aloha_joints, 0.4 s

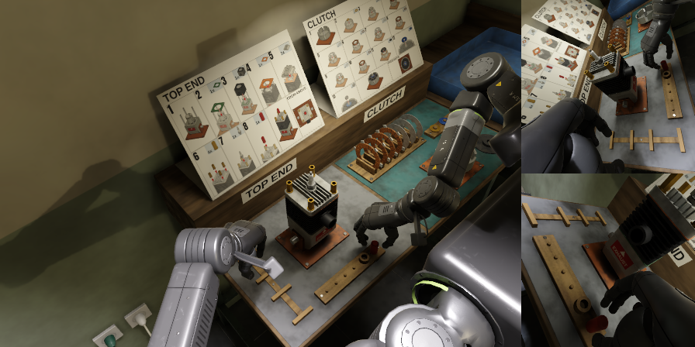R joints 83 38 -127 138 13 -67 95, 279 -79 912, 0 0 -100, 86 50 -1, 35, tips 15 22 124, 23 71 125, 6 71 125, -10 40 66, -22 39 60. L joints 99 82 -97 129 101 -54 -16, 337 238 1091, 0 0 -100, -50 87 0, 20, tips 15 -22 124, 15 -71 125, 6 -44 74, -10 -40 66, -21 -39 60. Torso joints 393. Base. Camera -42 435 1787, 58 -37 -72, -62 -78 -10
[1.728, 1.424, -1.694, 2.251, 1.771, -0.950, -0.274, 0.21, 0.015, -0.022, 0.124, 0.015, -0.071, 0.125, 0.006, -0.044, 0.074, -0.010, -0.040, 0.066, -0.021, -0.039, 0.060, 1.447, 0.657, -2.219, 2.414, 0.234, -1.168, 1.661, 0.36, 0.015, 0.022, 0.124, 0.023, 0.071, 0.125, 0.006, 0.071, 0.125, -0.010, 0.040, 0.066, -0.022, 0.039, 0.060, 0.393, 0.000, 0.000, 0.000]

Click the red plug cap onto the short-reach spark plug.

[1.729, 1.425, -1.694, 2.252, 1.771, -0.951, -0.274, 0.21, 0.015, -0.022, 0.124, 0.015, -0.071, 0.125, 0.006, -0.044, 0.074, -0.010, -0.040, 0.066, -0.021, -0.039, 0.060, 1.376, 0.676, -2.185, 2.388, 0.202, -1.166, 1.622, 0.36, 0.015, 0.022, 0.124, 0.023, 0.071, 0.125, 0.006, 0.071, 0.125, -0.010, 0.040, 0.066, -0.021, 0.039, 0.059, 0.393, 0.000, 0.000, 0.001]
